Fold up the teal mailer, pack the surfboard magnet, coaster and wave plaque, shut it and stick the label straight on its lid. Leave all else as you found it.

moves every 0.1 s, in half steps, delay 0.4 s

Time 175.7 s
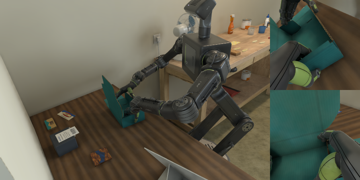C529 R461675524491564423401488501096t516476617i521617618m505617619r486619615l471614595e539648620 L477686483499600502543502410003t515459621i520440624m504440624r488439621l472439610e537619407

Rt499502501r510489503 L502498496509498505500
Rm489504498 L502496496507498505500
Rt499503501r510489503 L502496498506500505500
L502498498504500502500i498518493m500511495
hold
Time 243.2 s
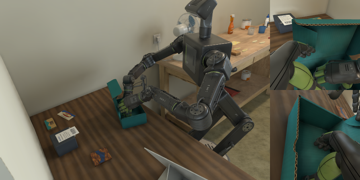C529 R471688506498600497483497401079t515500624i521594625m504594626r487595622l473592608e510634596 L470657490480571568596500528096t516513623i523396625m503395626r488393622l472395602e548623401

L523500491
L567500474m501495499
Rt501504501m497510500 L583488447m500498500e579468447
L565464425m500501500e585442443
R502528504 L536434432e568432455
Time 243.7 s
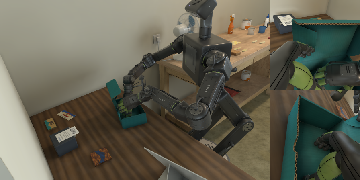C529 R471688506498600498483497401079t515500624i521594625m504594626r487595622l473592608e510634596 L470656490480571568596501528096t516513623i521394624m504395625r488393622l472395602e547623401

L515402461e538434470
L505394478490506497500
Rt500503501m500504501 L503410470472512497500
Rt500507501i500497501m501497501 L505442460458518495500
Rt500513501i500493501m501494501 L505476454450522494500
